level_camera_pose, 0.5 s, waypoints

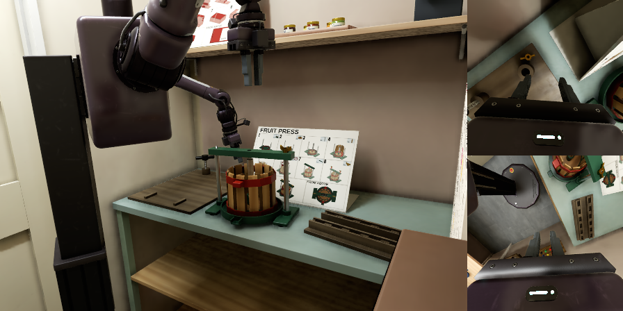R 47 14 831, 0 100 0, 84 0 55, 20. L 0 365 1456, 21 98 6, 29 -1 -96, 57. Base. Camera 495, -1 23 97, 100 5 0
R512503458500600500584500555020 L500591614521598506529499404057 B500500500

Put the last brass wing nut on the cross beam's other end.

L507608631521597515560500420057
